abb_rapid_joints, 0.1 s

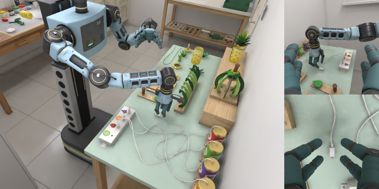R joints 66 6 -51 49 -133 96 -56, 608 -104 55, 3 -1 -100, -5 -100 0, 32, tips 18 -24 131, 19 24 131, -19 24 131, -19 -24 131. L joints 2 27 8 138 -87 65 -126, 408 96 299, 38 -92 -7, -92 -38 -6, 112, tips 19 66 131, 19 -66 131, -19 -66 131, -19 66 131. Torso joints 680. Base. Camera 783 -818 794, -29 69 -66, 89 44 7
T_ROB_R: MoveAbsJ [65.9,6.3,-51.2,49.3,-133.0,96.5,-56.1], vmax, fine, tool0;
T_ROB_R: g_MoveTo 31.5;
T_ROB_R: Set_thumb [18.3,-23.9,131.2];
T_ROB_R: Set_index [18.6,23.8,131.0];
T_ROB_R: Set_middle [-18.6,24.0,131.0];
T_ROB_R: Set_ring [-18.6,-24.1,131.1];
T_ROB_L: MoveAbsJ [2.1,27.4,8.2,138.3,-87.1,64.6,-126.1], vmax, fine, tool0;
T_ROB_L: g_MoveTo 111.7;
T_ROB_L: Set_thumb [18.6,66.1,131.0];
T_ROB_L: Set_index [18.6,-66.2,131.0];
T_ROB_L: Set_middle [-18.6,-66.2,131.0];
T_ROB_L: Set_ring [-18.6,66.2,131.0];
Set_torso [680.5];
Set_base [0.0,0.0,0.0];

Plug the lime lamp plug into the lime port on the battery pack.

T_ROB_R: MoveAbsJ [65.5,5.2,-51.8,46.2,-132.9,94.8,-56.9], vmax, fine, tool0;
T_ROB_R: Set_thumb [18.3,-24.0,131.2];
T_ROB_R: Set_index [18.6,23.9,130.9];
T_ROB_R: Set_middle [-18.6,23.8,130.9];
T_ROB_R: Set_ring [-18.6,-23.7,131.0];
T_ROB_L: MoveAbsJ [2.0,27.4,8.2,138.3,-87.1,64.6,-126.2], vmax, fine, tool0;
Set_base [0.0,0.1,0.0];
